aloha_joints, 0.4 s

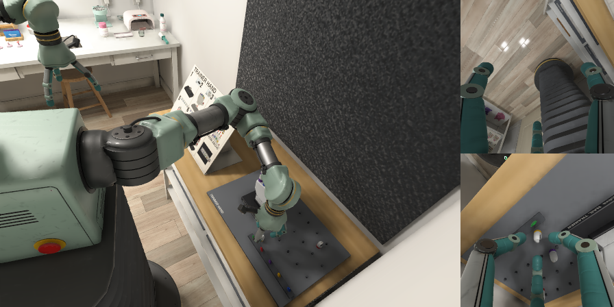R joints 77 49 122 121 83 90 33, -6 -564 63, 0 0 -100, 59 -81 0, 42, tips 0 -29 146, 25 14 146, -25 15 146. L joints 111 10 -96 88 -104 107 -48, 482 -13 337, 0 0 -100, 0 -100 0, 142, tips 0 82 147, 71 -41 147, -71 -41 147. Torso joints 402. Base. Camera -326 -276 820, 65 -26 -71, -26 -96 11
[1.933, 0.178, -1.683, 1.527, -1.811, 1.871, -0.842, 1.00, 0.000, 0.082, 0.147, 0.071, -0.041, 0.147, -0.071, -0.041, 0.147, 1.346, 0.852, 2.138, 2.104, 1.445, 1.568, 0.577, 0.30, 0.000, -0.029, 0.146, 0.025, 0.014, 0.146, -0.025, 0.015, 0.146, 0.402, 0.000, 0.000, 0.000]

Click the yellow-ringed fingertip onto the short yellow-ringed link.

[1.933, 0.178, -1.683, 1.527, -1.811, 1.871, -0.842, 1.00, 0.000, 0.082, 0.147, 0.071, -0.041, 0.147, -0.071, -0.041, 0.147, 1.277, 0.847, 2.239, 2.059, 1.516, 1.529, 0.604, 0.13, 0.000, -0.016, 0.146, 0.015, 0.009, 0.146, -0.016, 0.010, 0.146, 0.402, 0.000, 0.000, 0.000]
